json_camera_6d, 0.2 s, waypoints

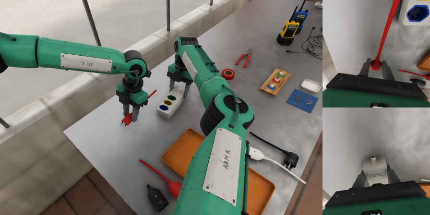R 75 -63 834, -9 80 59, 85 37 -37, 58. L -116 30 710, -15 78 60, 76 48 -43, 34. Camera 622, -4 -65 -76
{"right": {"position": [0.075, -0.063, 0.834], "rotation": [0.521, -0.466, 0.715, 0.848, 0.374, -0.374], "gripper": 0.058}, "left": {"position": [-0.116, 0.030, 0.710], "rotation": [0.628, -0.395, 0.671, 0.764, 0.481, -0.431], "gripper": 0.034}}

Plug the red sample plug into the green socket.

{"right": {"position": [0.076, -0.064, 0.834], "rotation": [0.521, -0.465, 0.716, 0.848, 0.374, -0.374], "gripper": 0.048}, "left": {"position": [-0.099, 0.008, 0.705], "rotation": [0.627, -0.527, 0.574, 0.777, 0.469, -0.419], "gripper": 0.025}}
